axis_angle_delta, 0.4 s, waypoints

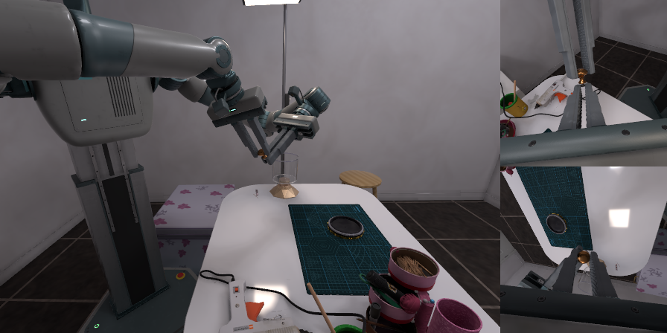R 499 258 1088, 0 53 -85, -86 -44 -27, 23. L 499 287 1058, 0 -85 -53, -100 0 0, 8. Camera 925 -165 1272, -69 62 -36, 68 74 -3

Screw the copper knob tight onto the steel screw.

right position: 0.0 0.0 0.0; rotation: -0.01 -0.53 0.85 41.0; gripper: 3.5
left position: 0.0 0.0 0.0; rotation: -0.43 0.01 0.90 0.2; gripper: 0.0
